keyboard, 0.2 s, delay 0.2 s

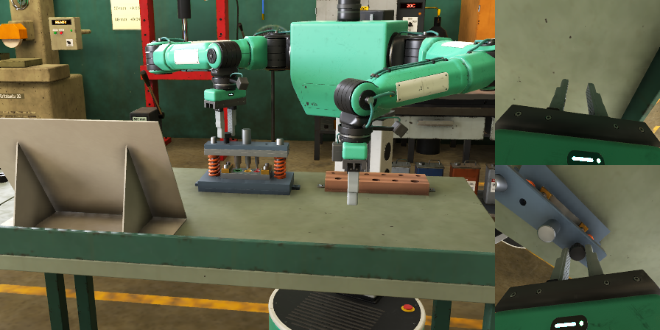R -63 321 1486, 0 100 0, -74 0 -68, 26. L 215 379 1105, 0 100 0, -18 0 -98, 32. Base. Camera 474, 0 27 96, 100 2 0

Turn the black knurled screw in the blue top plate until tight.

R> e24 x26
